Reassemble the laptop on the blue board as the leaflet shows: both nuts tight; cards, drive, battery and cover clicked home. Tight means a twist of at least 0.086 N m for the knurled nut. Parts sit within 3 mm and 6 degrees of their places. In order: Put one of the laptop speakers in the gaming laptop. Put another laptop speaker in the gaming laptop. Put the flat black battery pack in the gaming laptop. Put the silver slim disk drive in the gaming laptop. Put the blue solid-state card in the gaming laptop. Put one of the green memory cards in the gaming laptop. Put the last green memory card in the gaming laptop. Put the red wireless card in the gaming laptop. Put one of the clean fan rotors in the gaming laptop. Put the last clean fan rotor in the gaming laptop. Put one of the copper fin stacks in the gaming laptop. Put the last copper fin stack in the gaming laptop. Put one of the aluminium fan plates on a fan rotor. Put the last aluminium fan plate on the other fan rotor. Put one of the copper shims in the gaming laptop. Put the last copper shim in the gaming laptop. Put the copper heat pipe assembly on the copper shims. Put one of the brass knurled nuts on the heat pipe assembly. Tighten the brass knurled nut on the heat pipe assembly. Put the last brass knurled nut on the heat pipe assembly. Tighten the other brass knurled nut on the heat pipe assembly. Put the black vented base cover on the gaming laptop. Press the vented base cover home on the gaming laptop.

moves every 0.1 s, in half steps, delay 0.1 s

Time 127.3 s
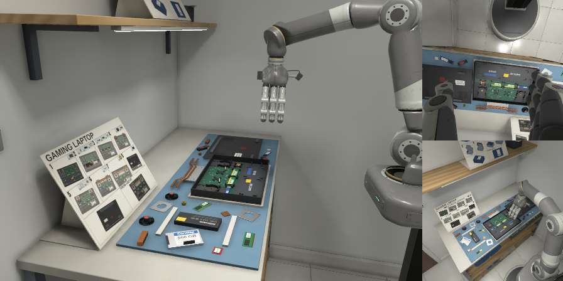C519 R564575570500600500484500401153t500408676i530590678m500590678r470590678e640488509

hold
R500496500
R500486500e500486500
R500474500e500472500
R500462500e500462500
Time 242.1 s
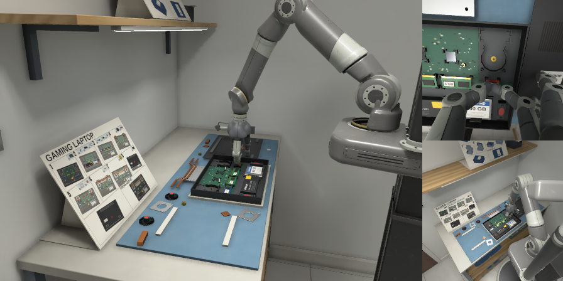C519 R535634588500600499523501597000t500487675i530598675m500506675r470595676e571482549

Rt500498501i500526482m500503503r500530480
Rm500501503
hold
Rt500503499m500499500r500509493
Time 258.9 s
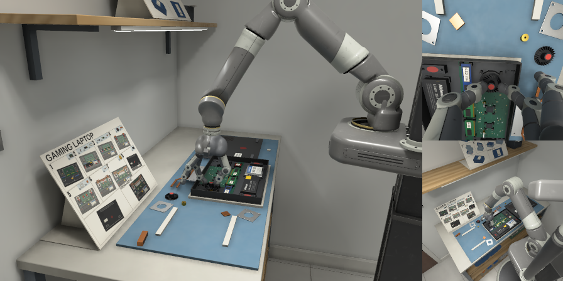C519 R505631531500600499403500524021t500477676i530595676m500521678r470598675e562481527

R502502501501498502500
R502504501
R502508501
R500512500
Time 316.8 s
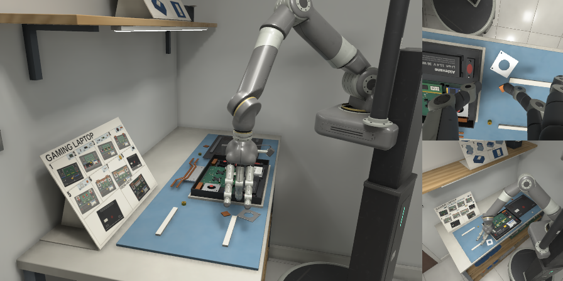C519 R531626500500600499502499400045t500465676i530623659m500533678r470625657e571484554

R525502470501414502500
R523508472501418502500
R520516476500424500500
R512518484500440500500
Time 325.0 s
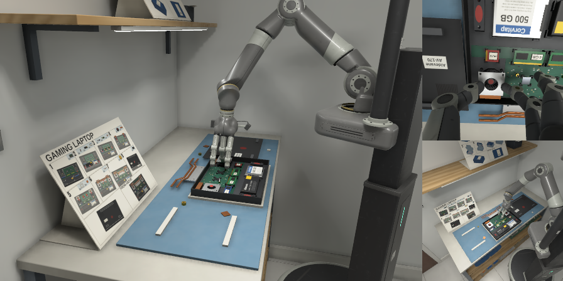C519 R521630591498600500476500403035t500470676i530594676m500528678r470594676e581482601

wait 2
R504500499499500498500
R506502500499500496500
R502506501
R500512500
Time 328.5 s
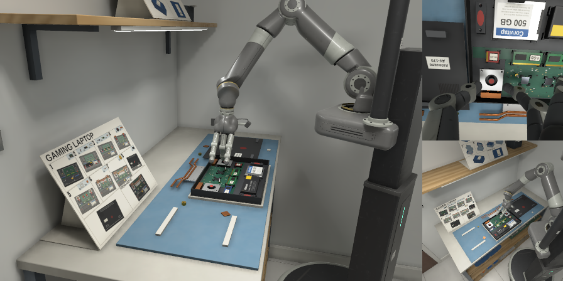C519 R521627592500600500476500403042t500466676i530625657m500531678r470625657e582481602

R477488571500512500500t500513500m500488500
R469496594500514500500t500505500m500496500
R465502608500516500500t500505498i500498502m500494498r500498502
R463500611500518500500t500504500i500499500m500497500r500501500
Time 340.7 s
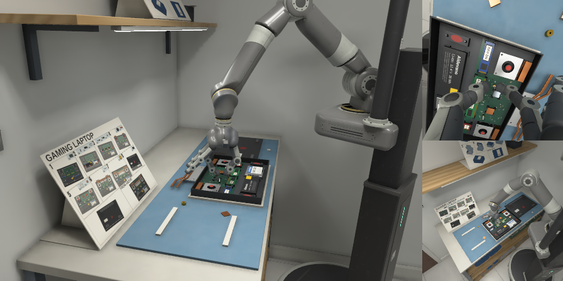C519 R516626533500600500400500493013t500481676i530624658m500517678r470622659e574480558

R507500379500468500500
R505500380500468500500
R506500384500470500500
R507504394498472501500
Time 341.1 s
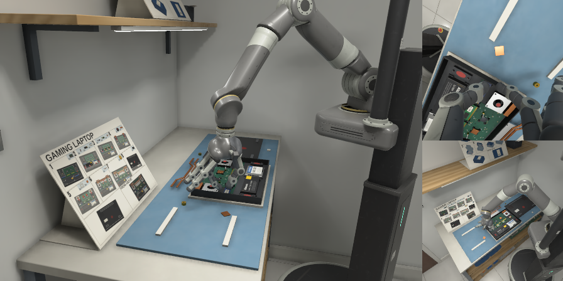C519 R517626506501600501405501469013t500481676i530624658m500517678r470622659e572485545

R505514424498480501500
R502524456498488501500
R502526479498494501500
R502522493
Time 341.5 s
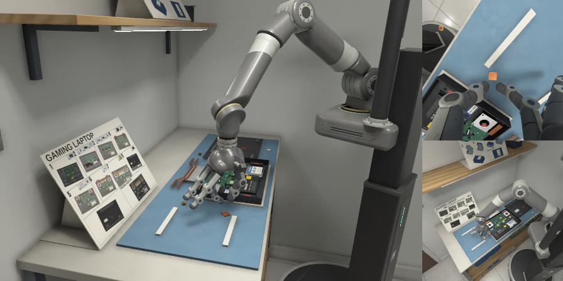C519 R518630494501600500409501458013t500481676i530624658m500517678r470622659e570491539

R499514498
R500508500
hold
hold
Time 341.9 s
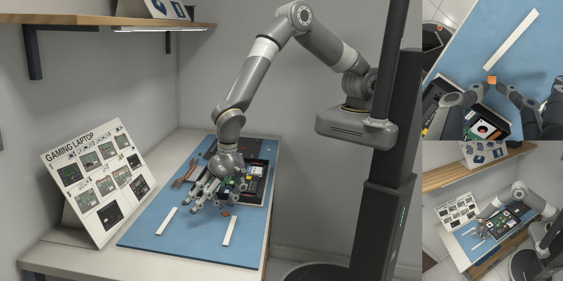C519 R518633494500600500409500458013t500481676i530624658m500517678r470622659e569492538

hold
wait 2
R500504500
R500506500
R500508500
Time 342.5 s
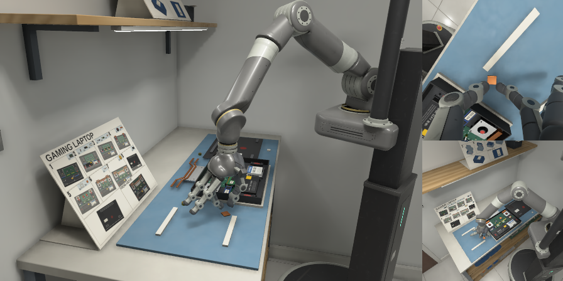C519 R518633494500600500409500458013t500481676i530624658m500517678r470622659e569492538

R500508500502498499500
R500512500
R500516500
R501518502
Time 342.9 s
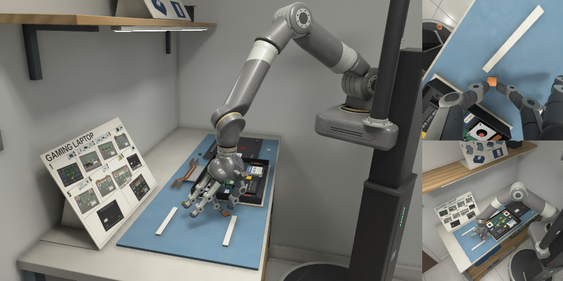C519 R518636494501600501409501458013t500481676i530624658m500517678r470622659e568494537

R501518502
R500510500
hold
hold
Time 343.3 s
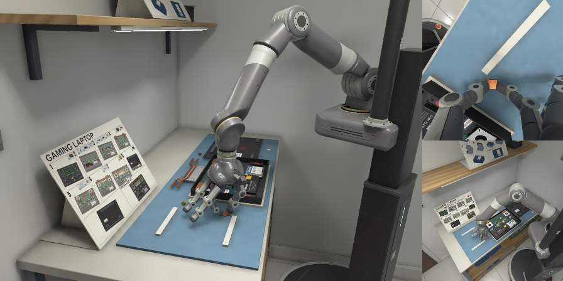C519 R517638494501600500409501458013t500481676i530624658m500517678r470622659e567496537

hold
Rt500504500m500496500r500502498
Rt500505500m500495500
Rt500505500
Rt500505500m500495500
Rt500505500m500495500
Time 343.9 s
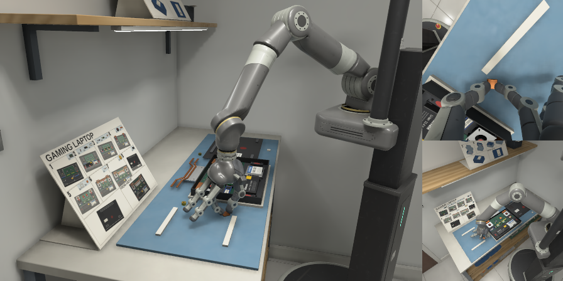C519 R517638494501600500409501458004t500486676i530624658m500513678r470621660e567496537

Rt500505500m500495500
Rt500507497m500488495
Rt500523487i500497502m500465478r500499500
Rt500536476i500494505m500447458r500496503
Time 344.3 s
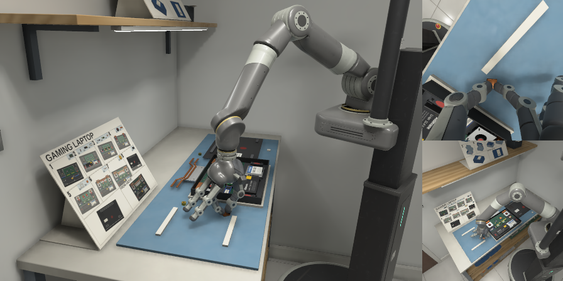C519 R517638494501600500409501458001t500488676i530621660m500511679r470619662e567496537

Rt500540471i500491507m500443450r500493505
R502500501i500493506r500494504
R502490501i500495504r500496503
R500478500i500497502
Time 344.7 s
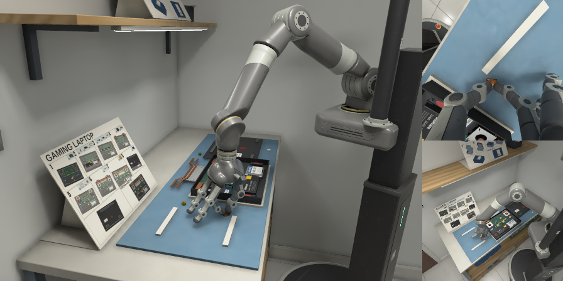C519 R518638494501600500409501458001t500488676i530611668m500512679r470607671e567495537

R500474500r500501499
R500482500
R500488500i500498501
R500492500i500497502
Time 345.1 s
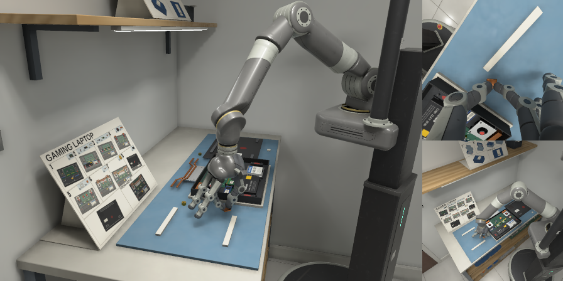C519 R518633494501600500409501457001t500488676i530608670m500512679r470604673e569492538

R500496500
Ri500496502
Ri500499501r500505497
hold
Ri500499501
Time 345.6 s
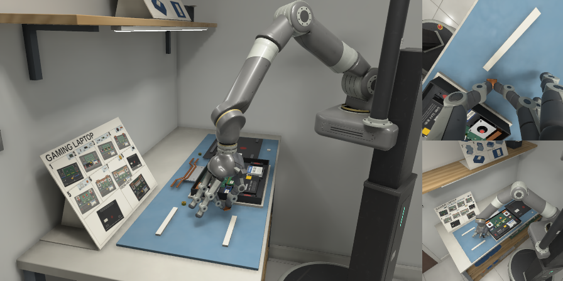C519 R518633494501600500409501458001t500488676i530605672m500512679r470604673e569492538

Ri500502499
hold
hold
R498474509500502500500
R497454526500506500500
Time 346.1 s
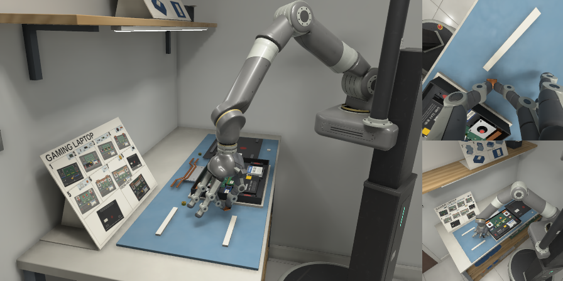C519 R518632494501600501409501458001t500488676i530606672m500512679r470608670e570491539

R493460562500520500500
R491480598500534500500
R486494617500540500500
R485498623500542500500
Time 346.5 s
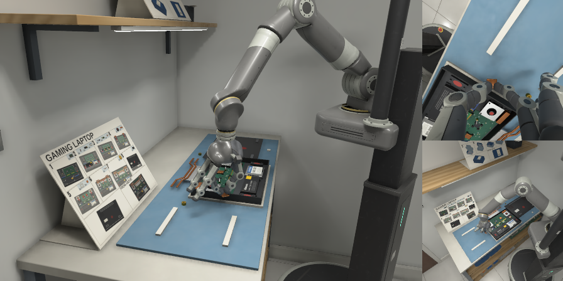C519 R516625510500600500403500475001t500488676i530606672m500512679r470608670e572483548

R486500625502540499500
R485500623502540499500
R488500616502538499500
R487502608502536499500
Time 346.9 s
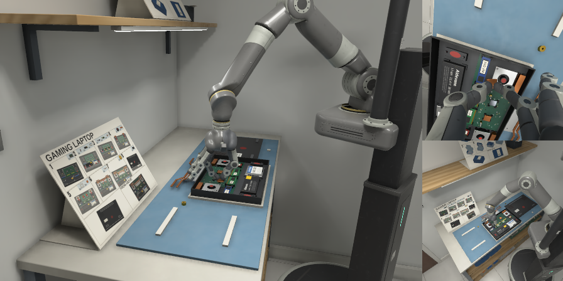C519 R513625537500600501400500506001t500488676i530606672m500512679r470608670e573481559

R490512580502528499500
R494522552500518500500
R496522524501508502500
R501520510
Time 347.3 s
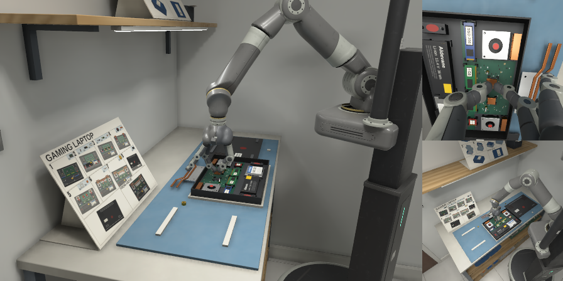C519 R511629553501600501403501525001t500488676i530606672m500512679r470608670e571482565

R501514502
R500508500
R500504500
hold
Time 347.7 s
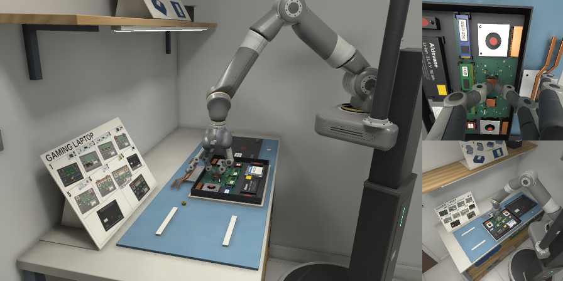C519 R512632553500600501403500525001t500488676i530606672m500512679r470608670e570484564

hold
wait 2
R500500500498500501500
R499502502
R499512502498500499500
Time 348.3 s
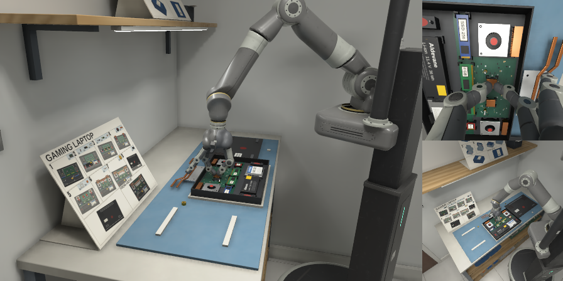C519 R512632553500600501403500525001t500488676i530606672m500512679r470608670e570484565

R500518500
R502514499
hold
hold
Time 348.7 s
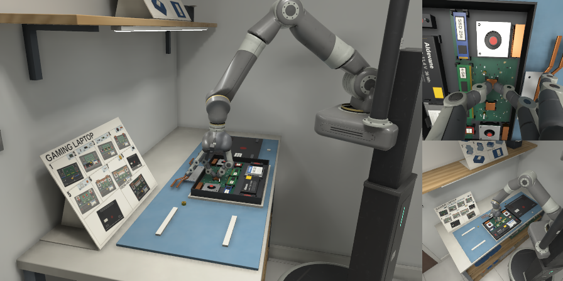C519 R511634554501600500403501525001t500488676i530606672m500512679r470608670e569486566

hold
hold
Rt500537475i500504497m500446456r500501499
Rt500521488i500510493m500465478r500505496
Rt500501497i500517487m500493495r500514489
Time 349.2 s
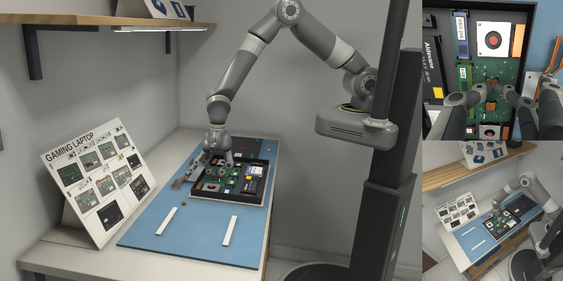C519 R511634554501600500403501525001t500488676i530607671m500511679r470607671e569486566

Rt500494500m500505499
Rt500493500i500510492m500506499r500513490
Rt500493501i500505495m500507500
Ri500503497m500504501r500505496
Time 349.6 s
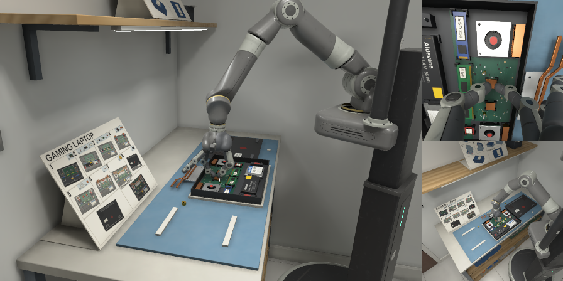C519 R512634554501600500403501525010t500483675i530622659m500516677r470619662e569486566

Rt500497501m500501501r500505496
R498488501t500500501r500505496
R498470501t500501500m500499500
R500462500i500505496
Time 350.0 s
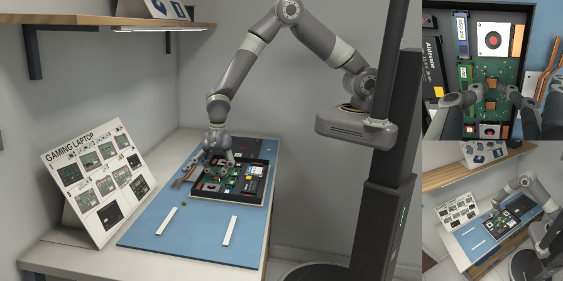C519 R511631554501600500403501525014t500480676i530621660m500517678r470623658e570484566

R502468499
R500478500i500503497r500501499
R500488500
R500494500
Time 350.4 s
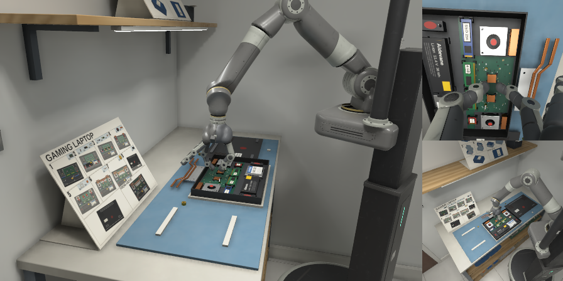C519 R512626553501600500403501525013t500481676i530625657m500517678r470624657e573481566

hold
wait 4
Rt500497501i500498501m500503501r500498501
Rt500479507i500491508m500521506r500491508
R500498500t500457508i500479515m500542506r500479515
